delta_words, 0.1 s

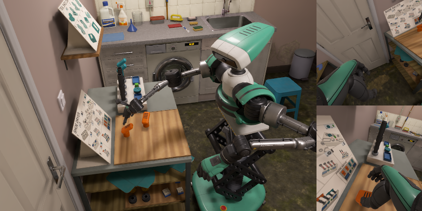R -263 989 1253, -42 91 -3, -5 1 100, 60, tips 15 9 124, 21 84 126, 4 85 125, -12 85 122, -27 87 109. L 157 888 729, -4 98 20, 98 0 20, 29, tips 15 -16 125, 15 -77 126, 7 -44 74, -10 -41 66, -21 -39 59. Base. Camera 1118, -3 58 81, 100 6 0

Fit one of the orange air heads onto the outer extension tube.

R left 1 down 24 near 12 cw 3 tipleft 2 open 1t500500500i500500500m500500500r500500500l500500499 L right 1 away 1 tipaway 0 open 1t500500500m500500500r500500500l500500499 B500500500
